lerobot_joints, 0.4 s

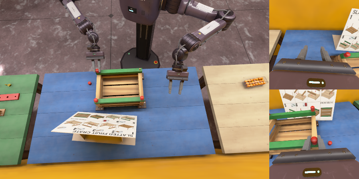R joints 78 60 -87 119 -31 -33 -78, 586 -116 147, 76 34 -56, 41 -91 0, 22. L joints 110 83 -103 117 -55 -36 -50, 580 404 224, 78 24 -57, 29 -96 0, 46. Torso joints 702. Base. Camera 910 289 975, -32 -13 -94, -36 93 -1
{"right_j1.pos": 77.8, "right_j2.pos": 60.5, "right_j3.pos": -86.9, "right_j4.pos": 118.9, "right_j5.pos": -30.9, "right_j6.pos": -32.8, "right_j7.pos": -77.8, "right_grip.pos": 20, "left_j1.pos": 110.1, "left_j2.pos": 82.7, "left_j3.pos": -103.2, "left_j4.pos": 117.4, "left_j5.pos": -55.4, "left_j6.pos": -35.6, "left_j7.pos": -50.4, "left_grip.pos": 42, "t1.pos": 702.0, "forward.pos": 0.0, "left.pos": 0.0, "turn_left.pos": 0.0}

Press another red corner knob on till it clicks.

{"right_j1.pos": 78.1, "right_j2.pos": 60.5, "right_j3.pos": -86.7, "right_j4.pos": 118.9, "right_j5.pos": -31.7, "right_j6.pos": -32.5, "right_j7.pos": -77.5, "right_grip.pos": 42, "left_j1.pos": 110.1, "left_j2.pos": 82.8, "left_j3.pos": -103.2, "left_j4.pos": 117.5, "left_j5.pos": -55.4, "left_j6.pos": -35.6, "left_j7.pos": -50.4, "left_grip.pos": 42, "t1.pos": 702.2, "forward.pos": 0.1, "left.pos": -0.1, "turn_left.pos": 0.0}
